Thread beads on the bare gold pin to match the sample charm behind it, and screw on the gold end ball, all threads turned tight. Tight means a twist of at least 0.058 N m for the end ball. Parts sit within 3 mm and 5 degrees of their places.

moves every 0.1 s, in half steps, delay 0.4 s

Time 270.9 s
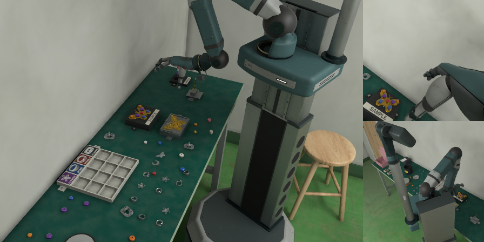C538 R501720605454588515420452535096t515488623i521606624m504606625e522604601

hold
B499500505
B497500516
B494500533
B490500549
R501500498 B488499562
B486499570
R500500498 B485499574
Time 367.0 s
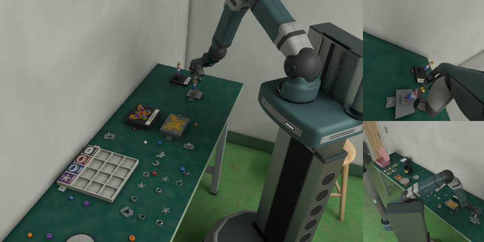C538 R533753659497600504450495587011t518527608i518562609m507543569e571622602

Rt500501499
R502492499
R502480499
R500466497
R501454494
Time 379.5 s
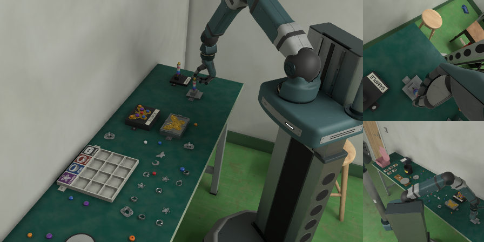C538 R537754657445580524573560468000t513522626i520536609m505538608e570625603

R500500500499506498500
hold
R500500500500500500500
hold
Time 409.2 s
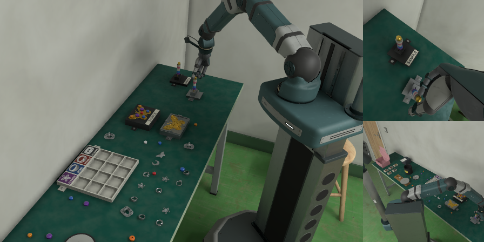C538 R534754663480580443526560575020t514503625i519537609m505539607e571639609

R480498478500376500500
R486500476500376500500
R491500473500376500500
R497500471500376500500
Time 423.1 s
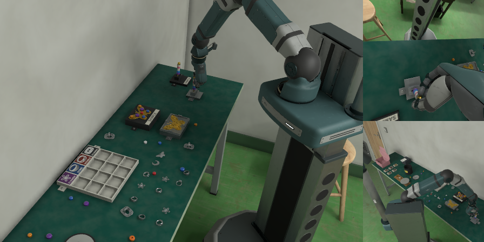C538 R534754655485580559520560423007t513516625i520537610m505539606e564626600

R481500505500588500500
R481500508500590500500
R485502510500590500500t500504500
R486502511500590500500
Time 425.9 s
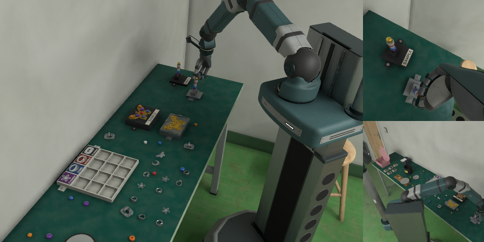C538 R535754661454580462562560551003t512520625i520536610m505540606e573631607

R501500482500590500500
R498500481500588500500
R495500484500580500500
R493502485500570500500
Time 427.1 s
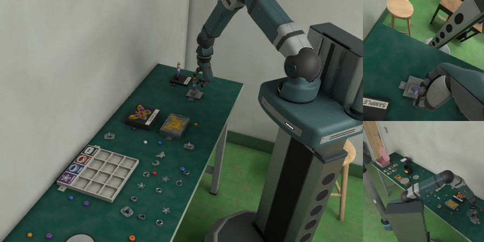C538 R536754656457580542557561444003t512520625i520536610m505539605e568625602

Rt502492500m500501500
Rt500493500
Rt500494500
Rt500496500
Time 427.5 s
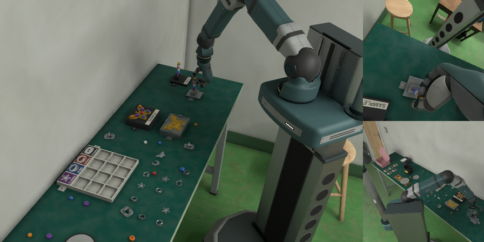C538 R536754656457580542557560444009t515513625i520536610m505539605e568625602

Rt500496500
hold
hold
R506500501500484500500
R510500502500464500500
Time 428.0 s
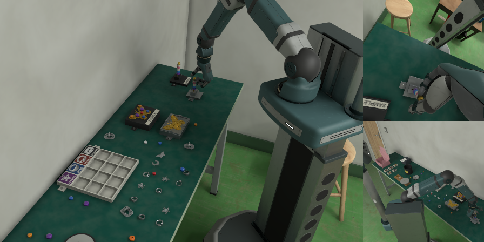C538 R536754656457580542557560444019t515504625i520536610m505539605e568625602

R513500510500438500500
R509498518500416500500
R504500525500396500500
R501500527500384500500
R495500529500378500500
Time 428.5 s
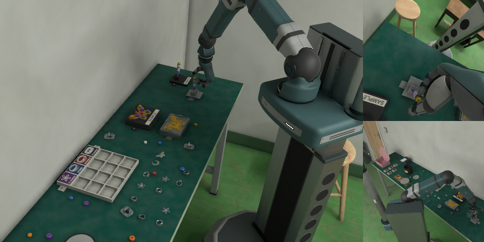C538 R537754656448580531569560459020t515503625i520536610m505539605e570625603

R489498527500376500500
R482500522500376500500
R479500519500376500500
R476500514501376502500
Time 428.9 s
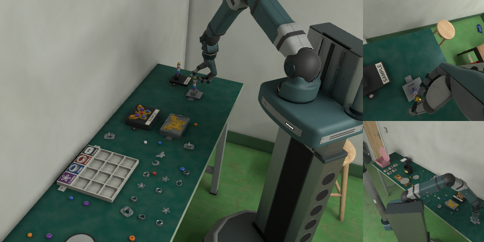C538 R537754660442580485577560520020t515503625i520536610m505539605e573629606

R472500510501376502500
R470500501500376500500
R469500494500376500500
R473500489500376500500
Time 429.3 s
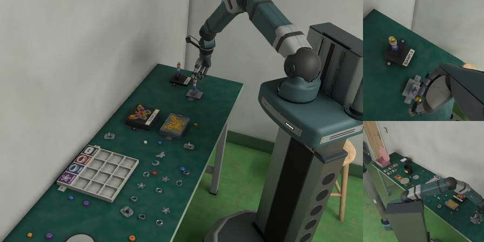C538 R534754663474580445534560572020t515503625i520536610m505539605e572637609

R476500483501376502500
R480500478501376502500
R484500474500376500500
R491500473500376500500
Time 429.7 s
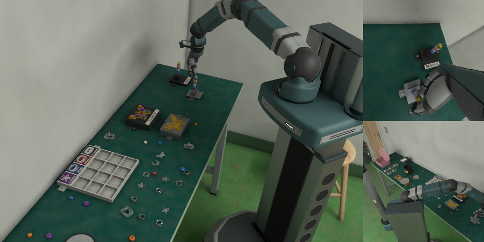C538 R530754662526580445466561572020t515503625i520536610m505539605e567644609

R497498471500376500500
R505498471500378500500
R510498471500378500500
R516500475499376498500
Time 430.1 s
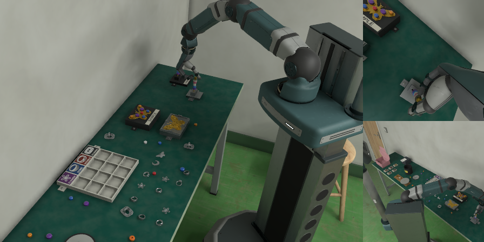C538 R528754659558580485423560520020t515503625i520536610m505539605e562643605

R521500478499376498500
R525500483500376500500
R527500489500378500500
R526500497499388498500
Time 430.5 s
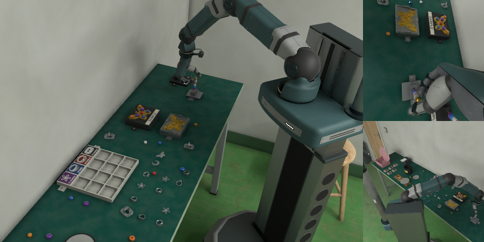C538 R530754655549580535435560454020t515503625i520536610m505539605e560635601

R522500505499402498500
R516500507500424500500
R511500507500448500500
R504498505500472500500
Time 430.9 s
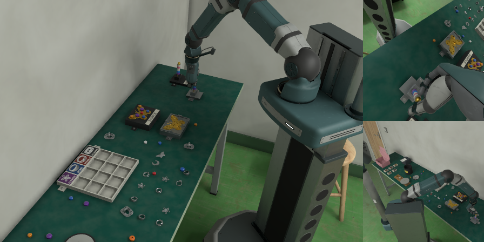C538 R533754654506580560492560421020t515503625i520536610m505539605e562628599

hold
R500500500
hold
Rt500507500
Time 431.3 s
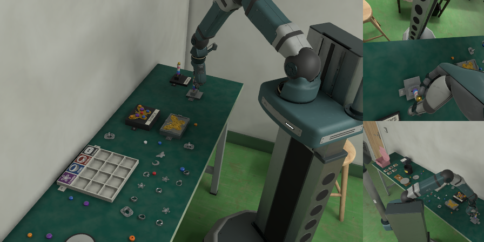C538 R535754655482580558524560424020t515503625i520536610m505539605e565626600

Rt498510500
Rt498510500
Rt499510500
Rt500508500
Rt501509500
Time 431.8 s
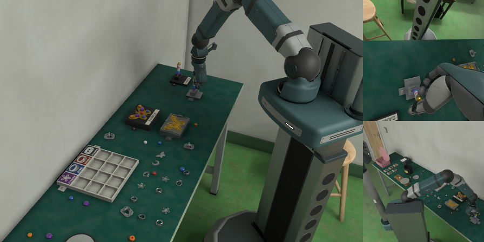C538 R535754655482580557524560424015t514508625i520536610m505539605e565626600

Rt500510499
hold
Rt499508499
Rt498508499
Rt499508499
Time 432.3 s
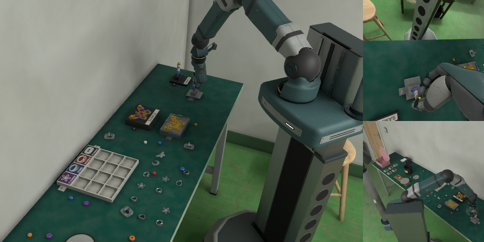C538 R535754655482580558524560424008t513515626i520537610m505539605e565626600

hold
hold
R497502500500512500500
R494502499500526500500
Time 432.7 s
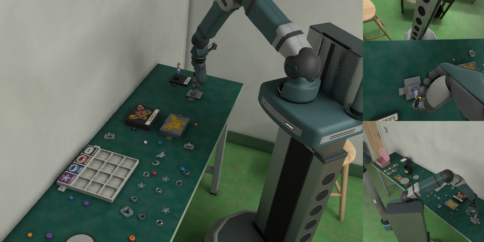C538 R535754655482580558524560424007t511516625i520537610m505539605e565626600

R490502498500544500500
R487502497500560500500
R483502498500576500500
R481502502500584500500
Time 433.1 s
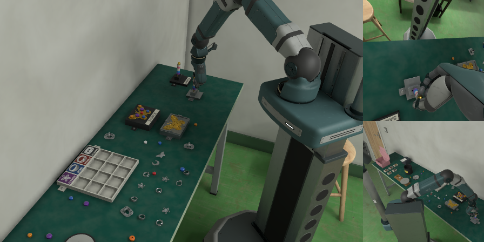C538 R534754655486580559518560422006t511517625i520537610m505539605e564626600

R481502505500588500500
R482500507500590500500t505505500
R485502510500590500500
R484500513500588500500
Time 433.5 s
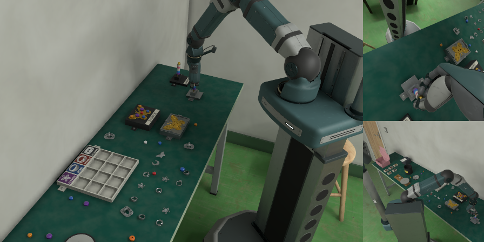C538 R533754655516580558478560423005t510518625i520537610m505539605e562629600

R487500516500588500500
R490500516500590500500t499504499
R494502518500590500500t498504499
R495502519500588500500
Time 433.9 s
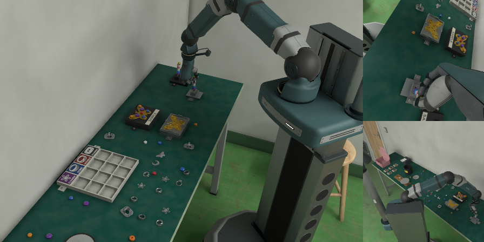C538 R531754655547580537437560451003t514520625i520536610m505539605e560635601

R498500520500588500500
R502500519500590500500
R504500517500590500500
R508502517500588500500t500504500
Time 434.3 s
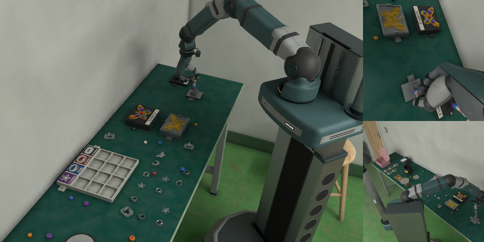C538 R529754658560580502420560497002t513521625i520536610m505539605e561641604

R510502515501588502500t501504500
R511500514501590502500
R514500512500590500500
R515502509500588500500
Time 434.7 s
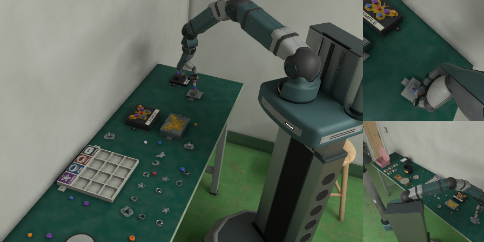C538 R530754660550579466434561545002t513520625i520536610m505539604e564644607

R518502506500588500500
R518500503500588500500
R518500501500590500500
R519502498500590500500
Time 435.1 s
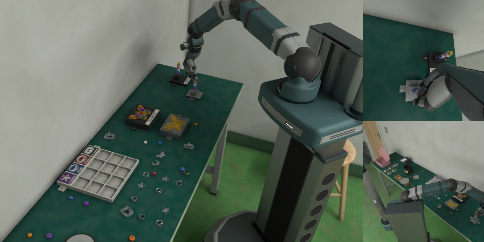C538 R531754662520580443474560575002t513521625i520536610m505539604e567643609

R519502495500588500500
R517500492500588500500
R517500489500588500500
R514502486500588500500t499504500
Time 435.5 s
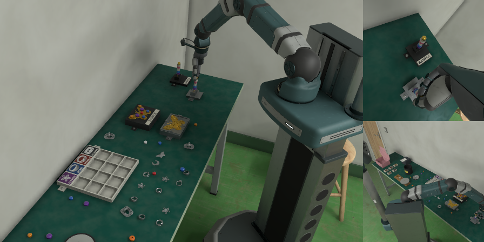C538 R533754662482580442524560576002t514521625i520536610m505539604e571638609

R513502484500590500500
R509502482500588500500
R506500482500580500500t499504499
R503500485500570500500
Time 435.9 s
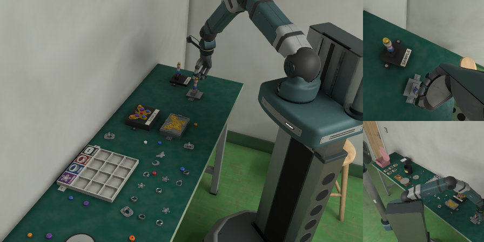C538 R535754661452580464564560548002t514521625i520536610m505540605e573632608

R501500489500554500500
R501502492500536500500t500504499
R501502494500518500500
hold
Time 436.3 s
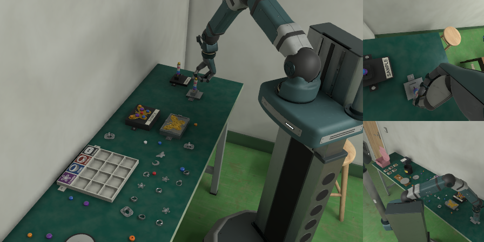C538 R536754659440580496580560506002t513521625i520536610m505539605e572627605

R500500500
R500500500500500500500
Rt499504499
hold
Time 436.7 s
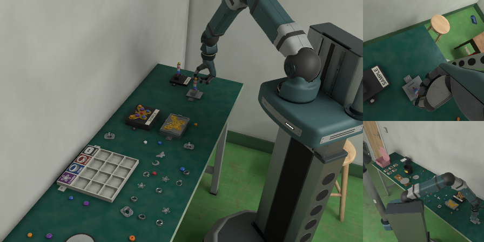C538 R537754658440580506579560492002t513520625i520536609m505539604e571626605

Rt501493500m500499500
Rt503492500m500499500
Rt503492500m500501500
Rt502492500m500501500
Rt500494500
Rt499497500
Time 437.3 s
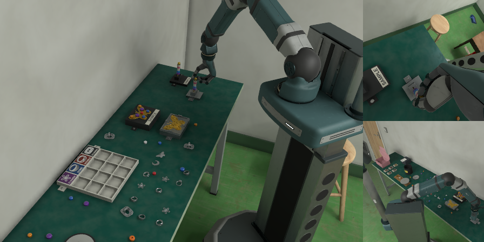C538 R537754658440580506579560492006t514516625i520536609m505538604e571627605

Rt499498500
hold
hold
hold
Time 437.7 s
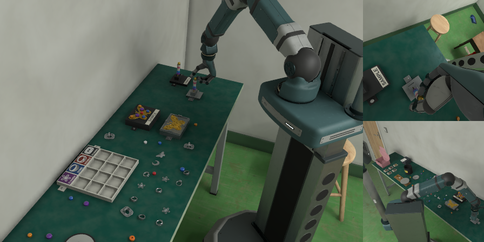C538 R537754658440580506579560492015t515508625i520536609m505539604e571626605

R504500505500484500500t500499500
R506500508500466500500
R504500515500444500500
R498500517500426500500
R491500520500406500500
R486500521500394500500
R482500519500390500500
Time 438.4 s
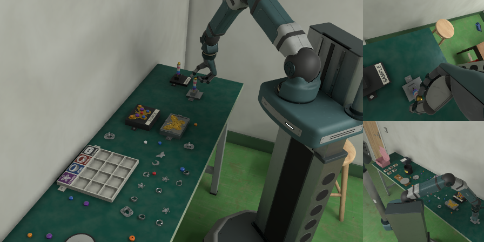C538 R537754660440580493579560509015t515507625i520536609m505539604e573628606

R478500515500388500500
R475500510500388500500
R473500504501388502500
R473500499501388502500
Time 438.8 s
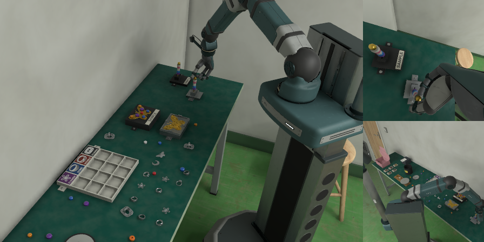C538 R536754662459580456554560558015t515507625i520536609m505539604e573634609

R475500494500388500500
R480500491500398500500
R484500487500412500500
R492498486500434500500
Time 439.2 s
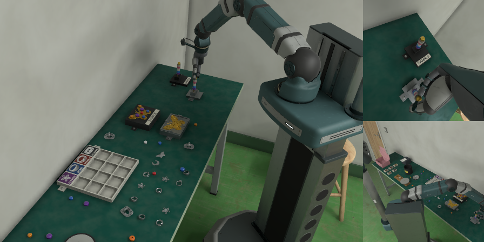C538 R532754663503580440496560580015t515507625i520536609m505539604e569642609

R496500488500454500500
R498500494500474500500
hold
hold
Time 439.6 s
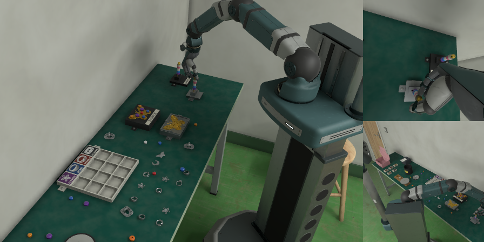C538 R530754661538580453450560562015t515507625i520536609m505539604e565644608

hold
Rt498507500
hold
Rt498507500
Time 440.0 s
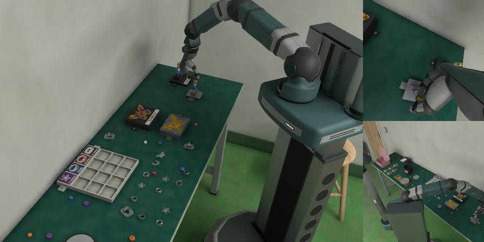C538 R530754660543580458443560556015t515507625i520536609m505539604e565644607

Rt499505500
Rt500505500
hold
Rt500503500
Rt499504500
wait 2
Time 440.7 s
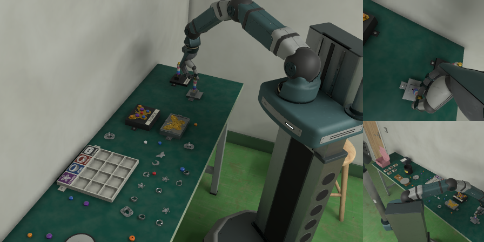C538 R530754660543580458443560556007t513515625i520536610m505539604e565644607

R501500502500512500500
R505500503500526500500
R508500507500542500500
R511500507500556500500
R513502507500570500500
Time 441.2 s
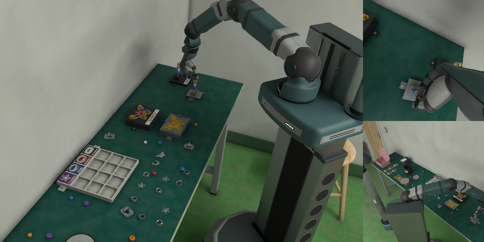C538 R530754660543580457444560556007t513516625i520536610m505539604e565644607

R515502506500580500500t503504500
R517500505500584500500t504503501
R517500502501586502500t504503501
R518500501500586500500t502504500
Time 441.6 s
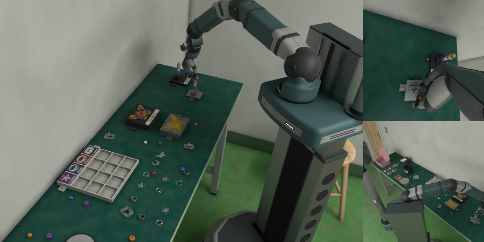C538 R531754661527580446465561572006t512517625i520536610m505539604e567643608

R517500496500584500500t500506499
R515500496500576500500t499507499
R513500494500566500500t497506499
R511500494500550500500
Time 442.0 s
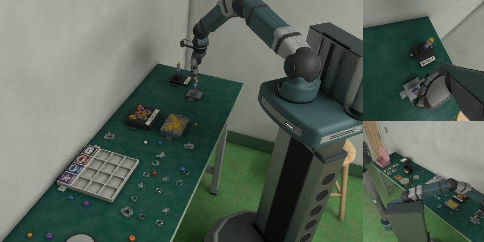C538 R533754662491580441511560579003t516520626i520536609m505539604e570639609

R508502494500536500500t497504500
R505502496500518500500t497504500
R502500499500506500500
hold
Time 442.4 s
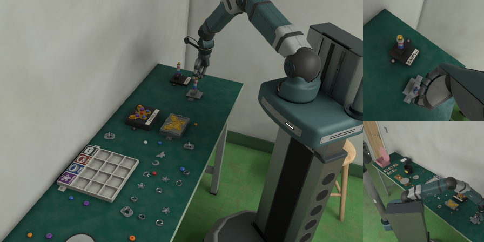C538 R535754662463580452549560563000t515523625i520536610m505540604e572634608

hold
Rt501496500
Rt504492500
Rt505492500
